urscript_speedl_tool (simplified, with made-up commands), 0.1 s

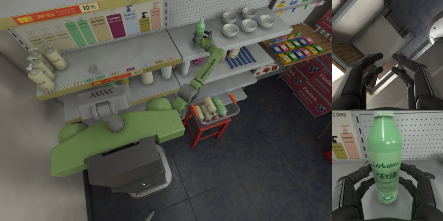R 237 731 1003, -34 14 93, 94 0 34, 54, tips 19 -37 146, 18 32 146, -18 31 146, -18 -37 146. L -391 1411 74, 20 19 -96, 65 71 27, 20, tips 18 18 146, 18 -18 147, -18 -18 147, -18 18 147. Base. Camera 1863, 0 88 47, 100 0 0

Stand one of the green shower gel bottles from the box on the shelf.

right: speedl(in_tool([-0.014, -0.001, 0.047, 0.00, 0.00, 0.00]), a=5)
right: rq_move(176)
right: set_thumb([0.000, 0.000, 0.000])
right: set_index([0.000, 0.000, 0.000])
right: set_middle([0.000, 0.000, 0.000])
right: set_ring([0.000, 0.000, 0.000])
left: speedl(in_tool([0.000, 0.000, 0.000, 0.00, 0.00, 0.00]), a=5)
left: rq_move(216)
left: set_thumb([0.000, 0.000, 0.000])
left: set_index([0.000, 0.000, 0.000])
left: set_middle([0.000, 0.000, 0.000])
left: set_ring([0.000, 0.000, 0.000])
set_base([0.000, 0.000, 0.00])
